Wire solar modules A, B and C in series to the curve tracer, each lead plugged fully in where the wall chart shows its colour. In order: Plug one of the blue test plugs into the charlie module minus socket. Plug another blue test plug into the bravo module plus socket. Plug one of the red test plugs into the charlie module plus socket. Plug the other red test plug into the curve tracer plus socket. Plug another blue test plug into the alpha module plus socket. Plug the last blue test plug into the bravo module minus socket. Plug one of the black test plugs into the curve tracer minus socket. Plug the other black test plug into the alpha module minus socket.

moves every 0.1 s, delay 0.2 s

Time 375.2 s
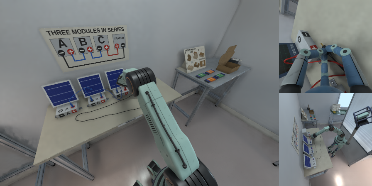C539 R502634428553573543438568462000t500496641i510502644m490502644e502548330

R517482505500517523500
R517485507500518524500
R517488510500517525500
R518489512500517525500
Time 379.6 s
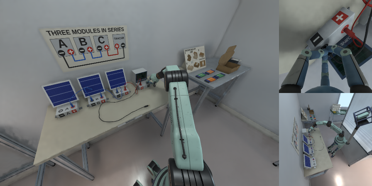C539 R522630458445569547440429536000t500500639i510504645m490503645e542559348

hold
R500505500t500511492i470484474m530485474
R500502500t500498500i484492488m516493488
R500500500t500483506i503503499m498504499
R501499500t500478507i510507502m490509502
R501498499i511509503m489510503
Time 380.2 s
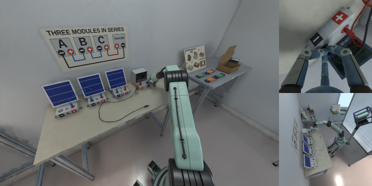C539 R521630457445570546439429536001t500496641i510504644m489503644e542559347

R501497499t500489503i510508502m490508502
R502497498t500491503i504503501m496503501
R503495498t500491503m500501500
R506491496t500492502i499499500m501499500
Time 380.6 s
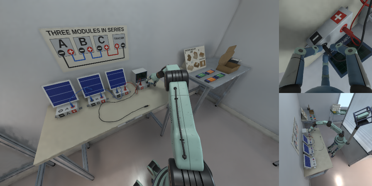C539 R522628457446570546439429536030t500480645i521513647m479512647e542558347

R508487492
R511482485498501498500t500500501
R512480477496500494500t500503500
R505482468493497488500t500504499
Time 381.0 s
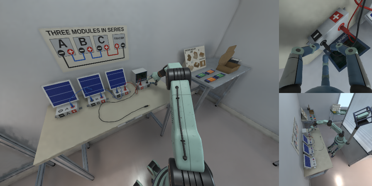C539 R526623453447571546439430537033t500473648i520512647m480512647e542553343

R497488461490494481500
R489494456488491476500
R484498453488489474500
R480501453488489474500
